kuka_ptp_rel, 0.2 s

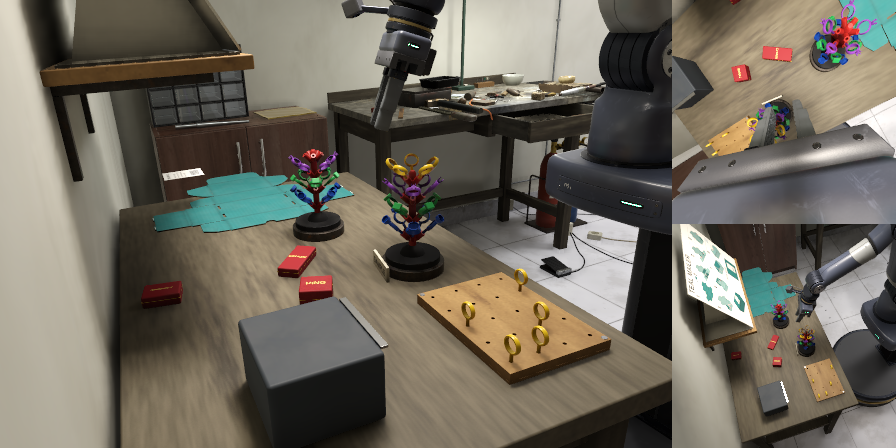R joints 10 24 96 -4 41 -166, 521 -88 1018, 32 -10 -94, -36 -93 -2, 27. Torso joints 521. Base. Camera 917 552 1151, -41 -84 -36, -89 46 -6

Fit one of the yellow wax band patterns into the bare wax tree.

PTP_REL {A1 -8.35, A2 -4.99, A3 9.12, A4 -8.28, A5 -8.66, A6 9.46}
